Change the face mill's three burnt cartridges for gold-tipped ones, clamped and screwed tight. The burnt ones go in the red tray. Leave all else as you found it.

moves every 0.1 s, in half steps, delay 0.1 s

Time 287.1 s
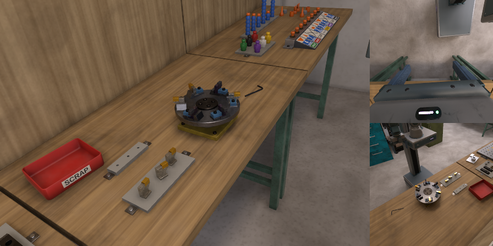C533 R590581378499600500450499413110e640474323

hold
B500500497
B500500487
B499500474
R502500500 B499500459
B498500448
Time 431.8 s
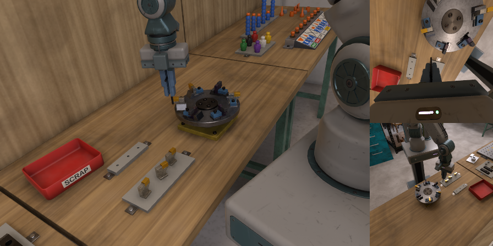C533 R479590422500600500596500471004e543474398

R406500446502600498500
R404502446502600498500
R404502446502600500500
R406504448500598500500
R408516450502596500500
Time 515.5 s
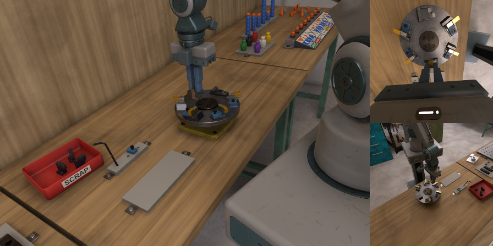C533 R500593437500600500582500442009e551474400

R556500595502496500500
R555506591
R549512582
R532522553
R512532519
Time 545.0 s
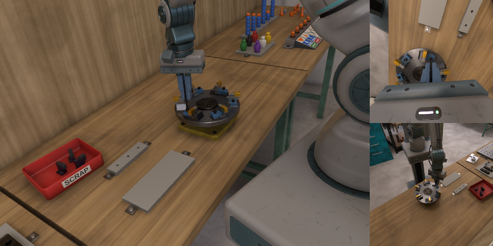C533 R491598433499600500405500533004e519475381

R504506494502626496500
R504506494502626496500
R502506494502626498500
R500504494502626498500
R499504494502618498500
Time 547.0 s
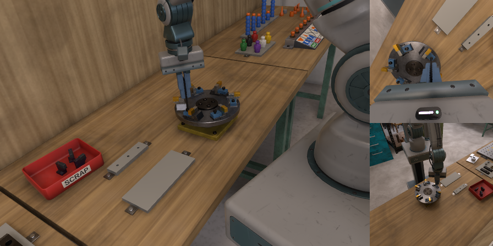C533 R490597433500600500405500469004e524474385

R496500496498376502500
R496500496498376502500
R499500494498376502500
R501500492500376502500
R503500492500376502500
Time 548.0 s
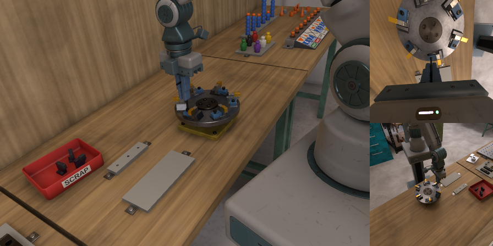C533 R490597430500600500582500442004e540475398

R506498499500384502500
R504500498500426502500
hold
R500500500500496500500
hold
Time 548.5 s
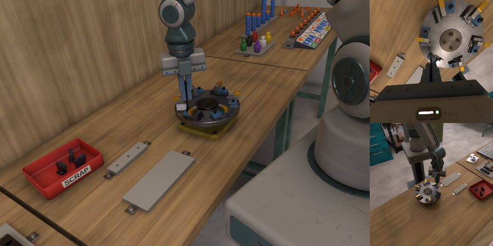C533 R491597430500600500599500515004e546476402

hold
R500500500500500500500
R498502500
R498508500
R500512500
hold
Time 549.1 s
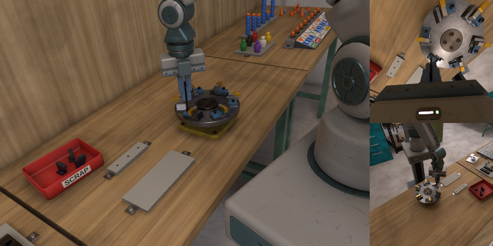C533 R491598430500600500599500516004e546477403

hold
R498506500500548500500
R494506501500598498500
R492506501500624498500
R494506503500626498500
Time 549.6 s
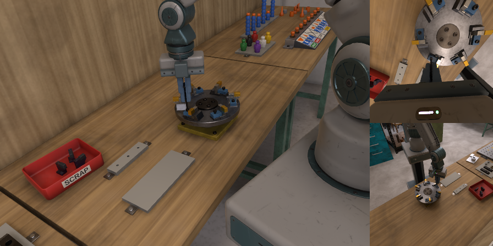C533 R491599430500600500599500484004e543476401

R494506503500626498500
R496506506500626498500
R498506506500626498500
R498506506502626498500
R500506506502626498500
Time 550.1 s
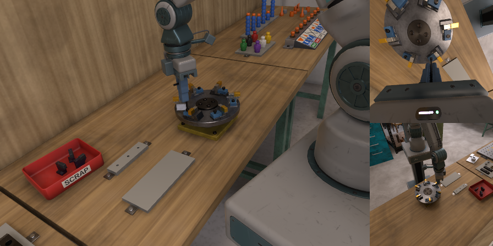C533 R489598431500600500530500405004e534475394

R501506506500626498500
R503506506500626498500
R503506506500626498500
R506506504502626498500
R506506502502626498500
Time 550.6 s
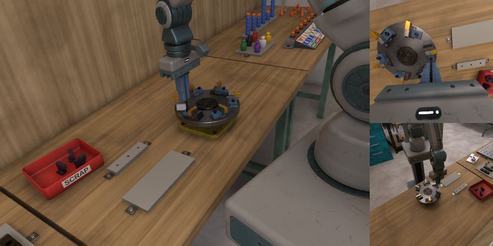C533 R489598432500600500428499430004e525475388

R506506500502626498500
R506506500502626496500
R506506499502626498500
R506506497502626498500
R504506496502626498500
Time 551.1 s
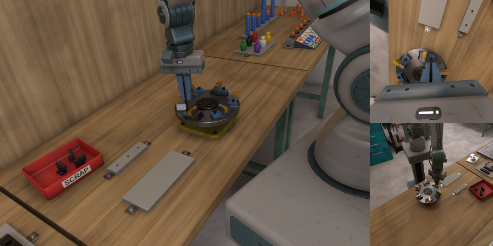C533 R490598433500600500406500533004e517475380

R504504494502626498500
R502504494502626498500
R500504494502624498500
R499504494502624498500
R499502494502618498500
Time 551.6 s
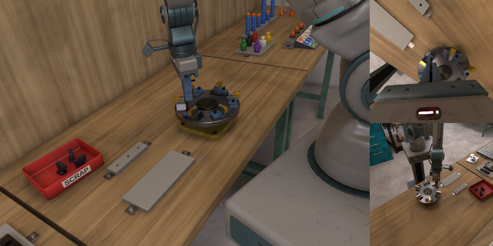C533 R491599431500600500487500599004e509478372

R498496496502578500500
R498488500500524500500
R500488502500458500500
R500494504498406502500
R501500506498382502500
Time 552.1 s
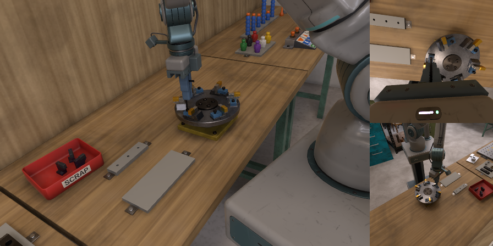C533 R491597430500600500529500596004e506479368

R499500508498376502500
R498500506498376502500
R496500506498376502500
R496500506498376502500
R496500504498376502500
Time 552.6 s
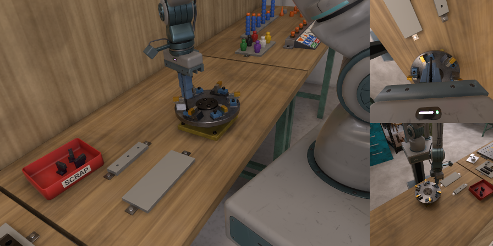C533 R491597432500600500430500571004e515475377

R496500502498376502500
R494502500498376502500
R494502500498376502500
R494500498500376502500
R494500498500376502500
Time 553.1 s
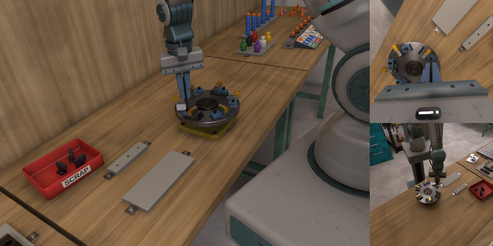C533 R490597433500600500405500469004e523474384

R496500496500376502500
R496500496498378500500
R499500494498378500500
R499500492498376502500
R501500492498376502500
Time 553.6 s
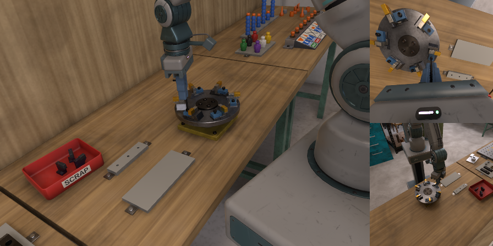C533 R489597432500600500485500401004e530474391

R504500494500376502500
R504500494500376502500
R504500494498376502500
R506500497498376502500e532506523
R506500499500376504500
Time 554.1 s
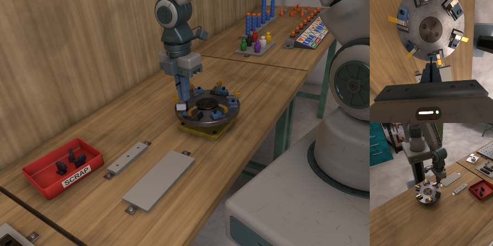C533 R490597430500600500582500442004e539475397

R506500499500384504500
R504500500500426502500
R502500500500470500500
hold
hold
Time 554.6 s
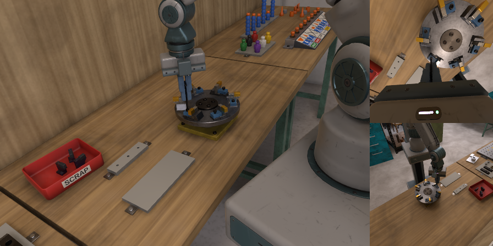C533 R491598430500600500599500516004e546476402

hold
R502504500
R502508498
R500512498
R500510500
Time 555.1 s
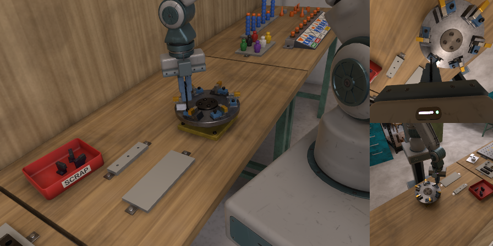C533 R491598430500600500599500516004e545477402

hold
hold
R498506500498550500500
R496506500500598498500
R494506501500622496500
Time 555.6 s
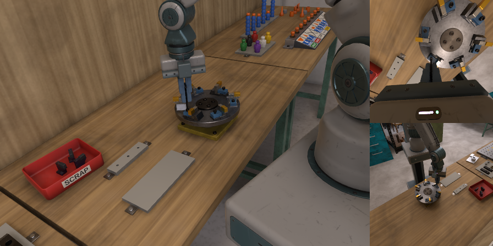C533 R491599430499600500600501505004e544477401

R494506501500626498500
R496506504500626498500
R498506504500626498500
R498506506500626498500
R500506506500626498500
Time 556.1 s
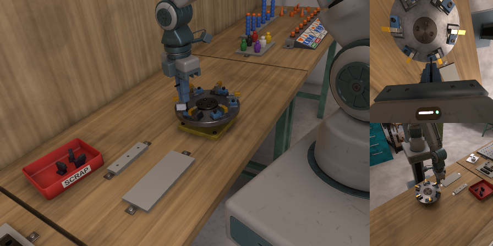C533 R489599430500600501551501414004e535475394

R501506506500626498500
R503506506500626498500
R504506504500626498500
R506506504500628498500
R506506502500626498500
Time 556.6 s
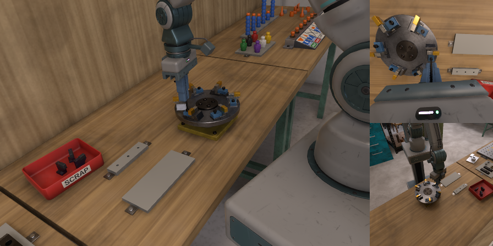C533 R489599432499600500446500416004e527475388

R508506503500626498500
R508506501500626496500
R508506499502626496500
R508506497502626496500
R508506497502626498500
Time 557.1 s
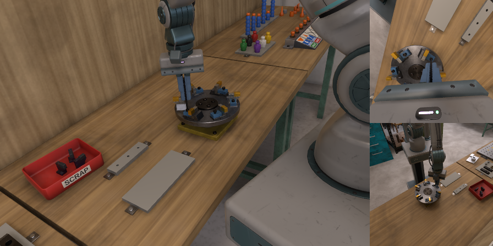C533 R490599433500600500401500511004e519475381

R506506495500626498500
R504506494500626498500
R505504492502626498500
R503504492502626498500
R501504492502626498500
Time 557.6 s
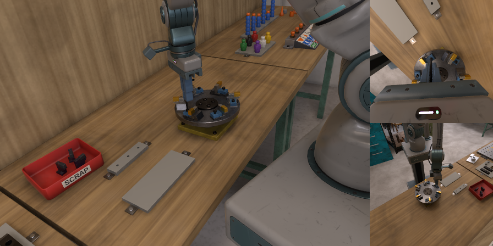C533 R491599431499600500465500594004e510478374

R499502494500618498500
R498496496500578498500
R500488498500524498500
R502488502500456500500
R502494504498406502500
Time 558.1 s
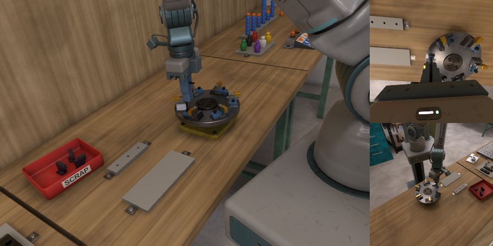C533 R491598430500600500540500592004e504481367

R501500508498382502500
R499500508496378502500
R498500506498376502500
R496500506498376502500
R496500504498376502500
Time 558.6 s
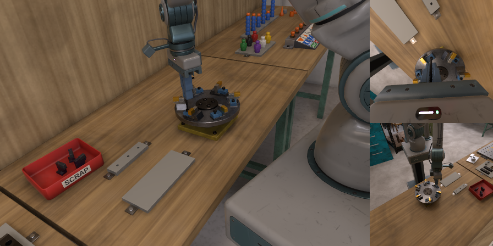C533 R491597432500600500447500585004e512476374

R496500504498376502500
R494500501498376502500
R494500501498376502500
R494502500498376500500
R494502498498376502500
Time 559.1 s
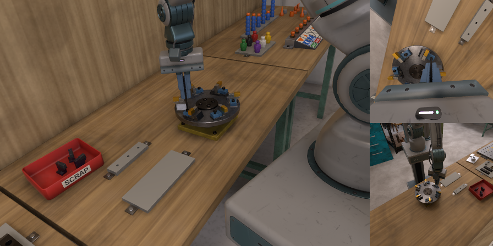C533 R490597432500600500400500490004e521474382

R494500496498376502500
R496498496500378502500
R496500496500376502500e525498518
R499500494498376502500
R500500494498376502500
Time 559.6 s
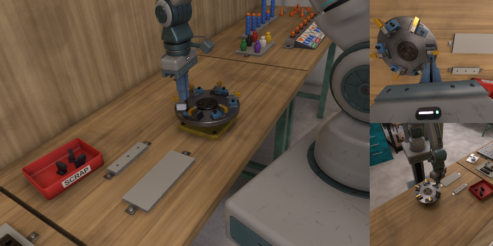C533 R489597432500600500464500407004e528474388

R502500494500376502500
R503500492500376502500
R503500492500376502500
R504500494498376502500
R506500497498378502500
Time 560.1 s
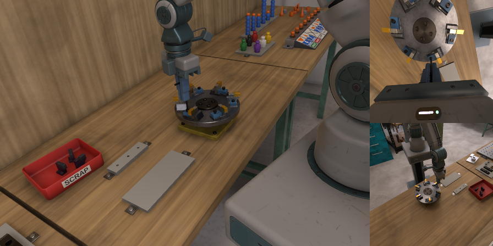C533 R489598430500600500567500426004e536474394

R506500499500378502500
R506500500500384502500
R504500500500424502500
hold
R500500498500496500500
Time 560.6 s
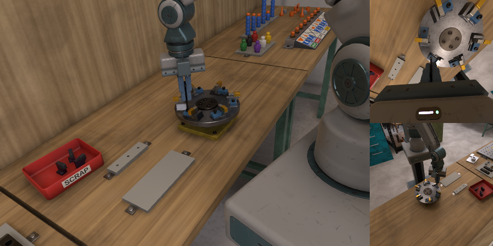C533 R491598430500600500599500514004e545476401

hold
hold
R500502500500500500500
R500502500
R500508500
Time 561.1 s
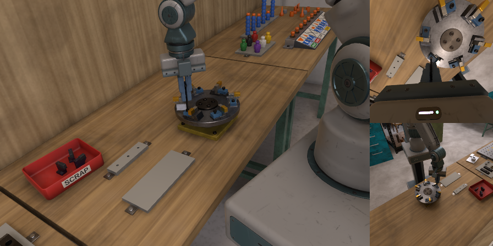C533 R491598430500600500599500516004e545476401

R502512500
hold
hold
R498506500498548498500
R496506500498598498500
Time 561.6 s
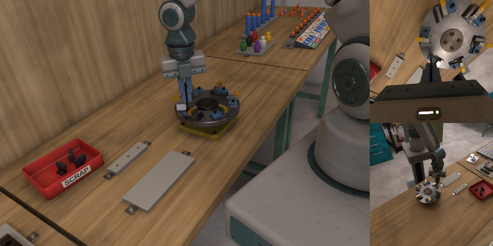C533 R491599430500600500599500514004e545477402

R494506501500622498500
R496506502500624498500
R496506504500626498500
R498506504500626496500
R498506506500624496500
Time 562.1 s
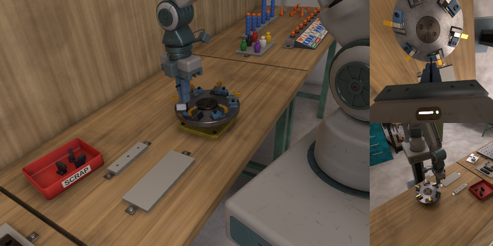C533 R489599430499600500560501420004e536475396

R500506506500624498500
R501506506500626498500
R503506506500626498500
R504506504500626498500
R506506504500626496500
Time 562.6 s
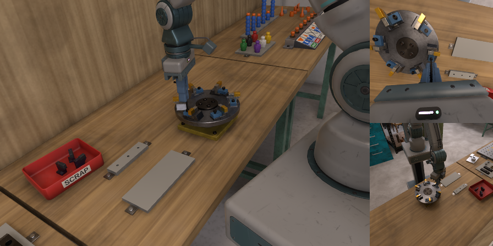C533 R489599432499600500456500410004e528475389

R508506503500624496500
R508506503500624498500
R508506501502626498500
R508506499502620496500
R506506499500592496500
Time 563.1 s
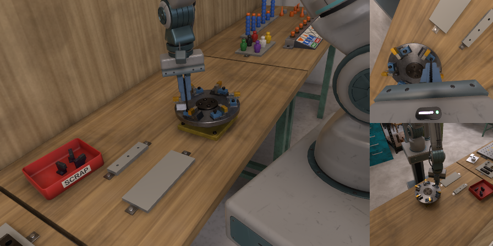C533 R490599433499600500400499498004e520475383

R506506499500562498500
R504506498500546500500
R504506498500542498500
R504506498500542498500
R504506498500542498500
